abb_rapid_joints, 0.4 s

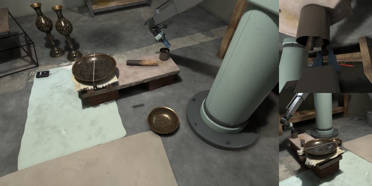R joints 76 52 223 223 -21 -95 -35, 117 -606 272, -51 54 -67, -62 -77 -15, 17. Camera 777 411 1036, -25 -62 -74, -92 39 -2
MoveAbsJ [76.3,52.0,222.7,222.7,-21.4,-95.4,-34.8], vmax, fine, tool0;
g_MoveTo 17.1;

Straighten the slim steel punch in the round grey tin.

MoveAbsJ [76.2,52.0,223.1,223.1,-21.4,-95.5,-34.8], vmax, fine, tool0;
g_MoveTo 30.1;
